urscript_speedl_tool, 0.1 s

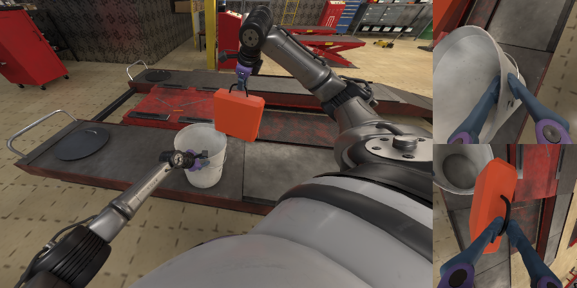R 100 248 557, 0 89 47, 44 -42 79, 7. L -52 565 423, 52 70 49, 46 25 -85, 4. Camera 860, 0 72 69, 100 0 0

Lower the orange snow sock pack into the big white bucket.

speedl(in_tool([0.196, -0.088, 0.012, 0.12, 0.30, -0.56]), a=5) # right
rq_move(254) # right
speedl(in_tool([0.000, 0.000, 0.000, 0.00, 0.00, 0.00]), a=5) # left
rq_move(255) # left
